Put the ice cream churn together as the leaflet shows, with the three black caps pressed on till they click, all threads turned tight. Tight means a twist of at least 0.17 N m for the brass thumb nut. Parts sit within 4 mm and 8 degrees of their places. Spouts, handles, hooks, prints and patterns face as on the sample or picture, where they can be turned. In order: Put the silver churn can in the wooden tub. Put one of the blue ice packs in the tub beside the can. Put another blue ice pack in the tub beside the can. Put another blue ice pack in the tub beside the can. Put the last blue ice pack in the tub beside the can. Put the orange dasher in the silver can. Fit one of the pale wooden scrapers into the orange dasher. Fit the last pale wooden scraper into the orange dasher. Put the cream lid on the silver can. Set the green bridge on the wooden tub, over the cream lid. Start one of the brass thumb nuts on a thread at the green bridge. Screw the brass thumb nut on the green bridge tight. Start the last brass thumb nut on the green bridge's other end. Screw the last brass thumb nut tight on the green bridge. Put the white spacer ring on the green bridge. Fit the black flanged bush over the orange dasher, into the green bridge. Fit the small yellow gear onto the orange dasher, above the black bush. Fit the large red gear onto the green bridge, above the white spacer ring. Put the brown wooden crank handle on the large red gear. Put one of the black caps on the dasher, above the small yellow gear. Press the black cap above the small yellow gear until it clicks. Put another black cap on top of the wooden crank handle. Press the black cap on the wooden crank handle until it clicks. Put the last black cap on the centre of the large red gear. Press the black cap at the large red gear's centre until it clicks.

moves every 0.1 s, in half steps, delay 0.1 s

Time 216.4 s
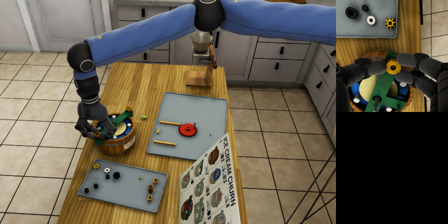C542 R436707446500600500405500530013t500480658i515516660m485516659e536599482

hold
hold
R503496497500500500500
hold
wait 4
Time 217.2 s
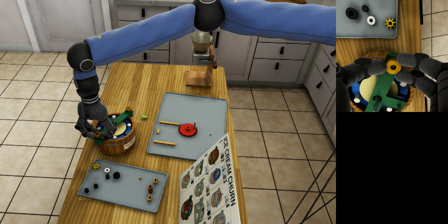C542 R436707446500600499405500531013t500480658i515516660m485516660e536599482

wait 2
Ri500494497m500497499
Rt500503499i500497498m500498499
R502498494502496501500t500501500i500499500m500499500
R502500494502490501500t500499500i500501500m500501500e493492484
R504498495500480500500t500497500i500503500m500503500
R504498495500464500500t500496500i500504500m500504500
R503500497500444500500t500495500i500505500m500506500
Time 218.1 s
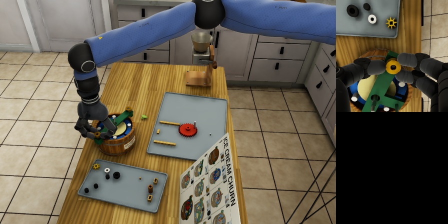C542 R436707446500600500403500523016t500479658i515518660m485518660e536596482

R501498498502424501500t500497500i500505500m500506500
R501496498502406501500t500499500i500503500m500505500
R503494500500398500500m500502500
R503496503500394500500e493474481
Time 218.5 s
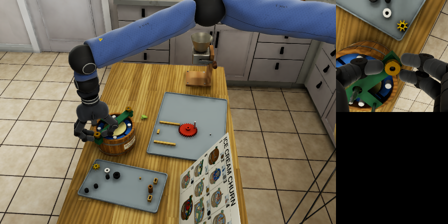C542 R436708445500600500404500471026t500475658i515523660m485524660e536593481

R502496501502394501500m500499500
R500496500502392501500
R500496497500390500500
R500494500500388500500e493470468
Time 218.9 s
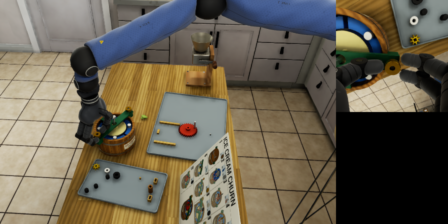C542 R436708446500600500453500412026t500475658i515523660m485524660e536586478

R501496498500388500500
R501496498502390501500
R501496496500390503500
R501496496500388500500e494474464
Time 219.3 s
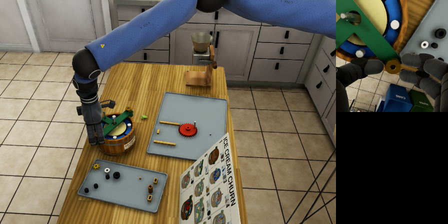C542 R435707446500600500532500405026t500475658i515523660m485524660e535578474

R500494497500388500500
R501496496500388500500
R501496496499390502500
R503496497499396502500
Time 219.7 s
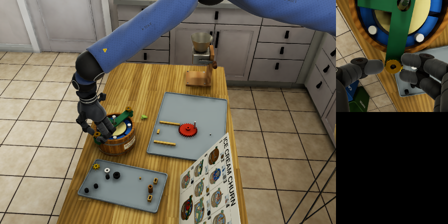C542 R435707446501600500591499459026t500475658i515523660m485524660e535570468

R503496497500402503500
R504498495502404501500
R504496495500404500500
R504498495500404500500
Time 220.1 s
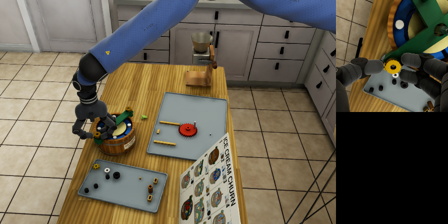C542 R435707445500600500595500531026t500475658i515523660m485524660e535566464

R503498497499404502500
R504496495500404500500
R503496497502404501500
R504496495502404501500
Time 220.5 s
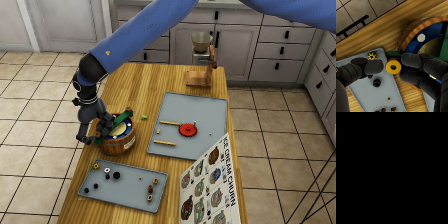C542 R435708445501600500552500586026t500475658i515523660m485524660e535566464

R505496497500402500500
R504496498500402500500
R504498498500410500500
R504498498500418500500
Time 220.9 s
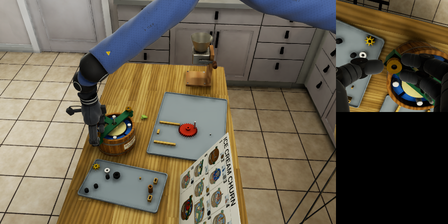C542 R436707445500600501483499599026t500475658i515523660m485524660e535565464

R504496498500436500500
R503496500500456500500
R504496498500476500500
R503498497
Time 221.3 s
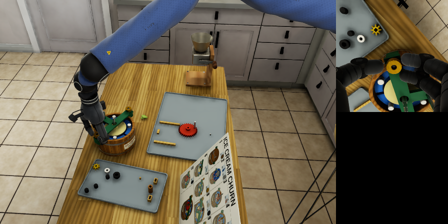C542 R436707445500600501439500579026t500475658i515523660m485524660e535565464

hold
hold
R501496498500502500500t500501500i500498500m500499500
R501496498500506500500t500505500i500495500m500495500
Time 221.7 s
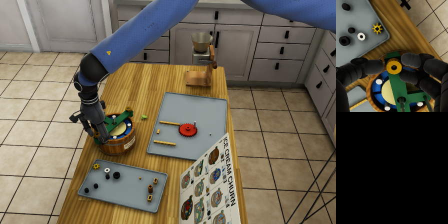C542 R436707445500600500436500577026t500475658i515523660m485524660e535565464

R503498497500518500500
R503498497500532500500i500495500m500495500e495536512
R500498497500554500500t500503500i500495500m500495500e496550523
R501498498500574500500t500503500i500501500m500501500
